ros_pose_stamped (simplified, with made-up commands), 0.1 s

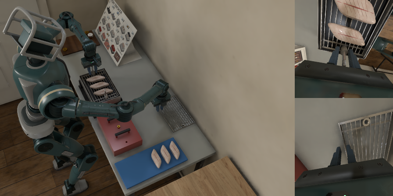R 601 -257 838, 0 0 -100, 100 1 0, 18. L 329 120 927, 0 1 -100, -100 -1 0, 29. Base. Camera -24 -1195 2319, 31 55 -78, 89 -46 3
right_pose: {position: {x: 0.6013, y: -0.2571, z: 0.8377}, orientation: {x: -0.705, y: -0.709, z: -0.001, w: 0.001}}
right_gripper: {position: 0.0181}
left_pose: {position: {x: 0.3294, y: 0.1204, z: 0.9272}, orientation: {x: -0.709, y: 0.705, z: 0.002, w: 0.005}}
left_gripper: {position: 0.0288}
base: {forward: 0.0000, left: 0.0000, turn_left: 0.000}

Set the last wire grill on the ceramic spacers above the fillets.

right_pose: {position: {x: 0.6027, y: -0.2586, z: 0.8302}, orientation: {x: -0.705, y: -0.709, z: -0.001, w: 0.001}}
left_pose: {position: {x: 0.3291, y: 0.1222, z: 0.9467}, orientation: {x: -0.711, y: 0.703, z: 0.002, w: 0.003}}
base: {forward: 0.0001, left: 0.0000, turn_left: 0.000}
